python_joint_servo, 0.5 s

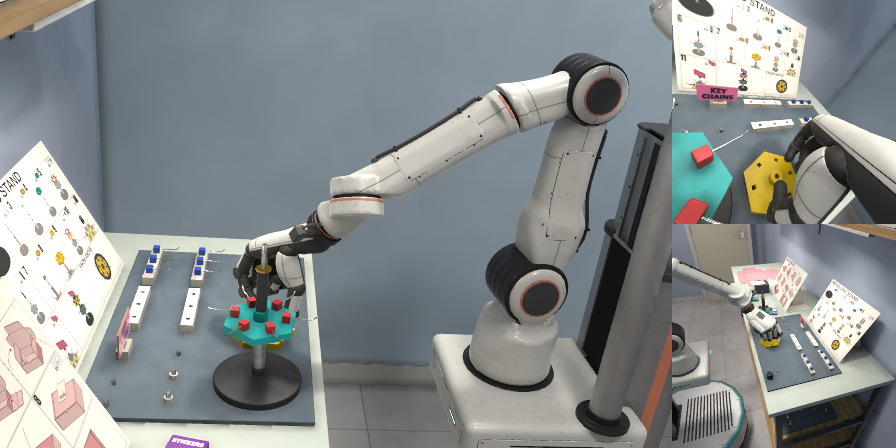R joints -6 -12 136 -55 39 79, 527 -14 49, 12 12 -99, 70 -71 0, 20, tips 24 37 155, 24 96 156, 9 62 105, -14 57 94, -30 56 84. Torso joints 334. Base. Camera 543 1111 721, -11 -91 -40, -99 8 9
arm.servo_j([-0.109, -0.206, 2.366, -0.960, 0.675, 1.372])
arm.gripper.move(0.020)
arm.move_thumb(0.024, 0.037, 0.155)
arm.move_index(0.024, 0.096, 0.156)
arm.move_middle(0.009, 0.062, 0.105)
arm.move_ring(-0.014, 0.057, 0.094)
arm.move_little(-0.030, 0.056, 0.084)
torso.move(0.334)
base.move(0.000, 0.000, 0.000)

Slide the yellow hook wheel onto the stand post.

arm.servo_j([-0.128, -0.152, 2.385, -1.040, 0.631, 1.505])
arm.gripper.move(0.021)
arm.move_index(0.024, 0.096, 0.157)
arm.move_middle(0.009, 0.062, 0.106)
arm.move_ring(-0.014, 0.057, 0.093)
